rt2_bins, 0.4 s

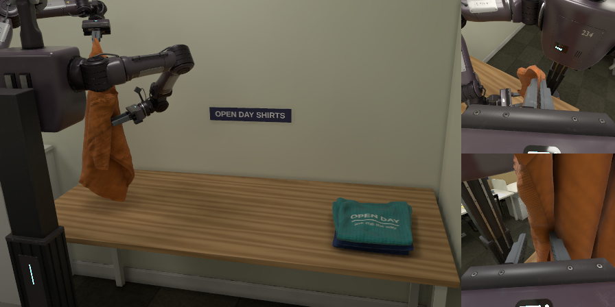R 366 -88 429, -62 74 -26, 77 64 0, 39. L 416 -23 749, -74 -32 -59, -39 92 0, 3. Base. Camera -1321 -1099 938, 90 27 -33, 27 -96 -5

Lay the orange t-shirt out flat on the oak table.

0 123 137 125 128 128 128 165 128 128 128 128 128 128 249 128 128 128
